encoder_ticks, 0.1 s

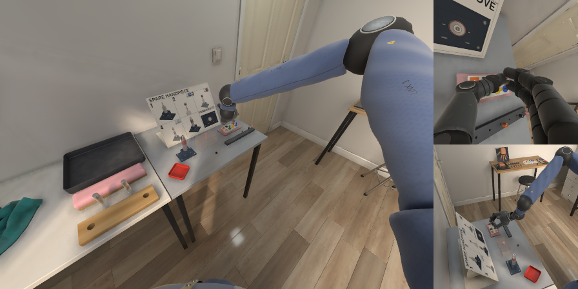R joints 110 15 -123 98 -56 -38 -142, 983 -6 99, 80 -5 -60, 38 -72 58, 0, tips 0 -10 175, 15 4 175, -15 11 178. Torso joints 574. Base. Camera 141 5 598, 75 7 -66, 9 -100 0
3294,2216,653,3159,1414,1615,434,0,0,-10,175,15,4,175,-15,11,178,574,0,0,2048

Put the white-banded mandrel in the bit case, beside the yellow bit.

3276,2215,641,3125,1466,1620,378,0,0,-2,172,15,2,174,-15,0,174,574,0,0,2048
